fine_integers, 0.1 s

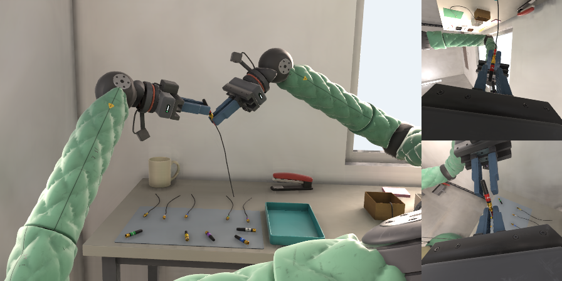R 696 0 1075, 24 75 -62, 97 -17 16, 8. L 700 42 1103, -24 -95 -20, 93 -29 24, 19. Camera -58 665 1202, 75 -64 -18, -65 -76 1
69617,38,107549,-18453,-16699,-10394,779,69975,4162,110323,16448,9782,-11086,1942

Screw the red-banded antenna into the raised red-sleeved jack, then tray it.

69700,19,107484,-19002,-16839,-11146,0,69951,4263,110437,17046,10328,-10070,1941
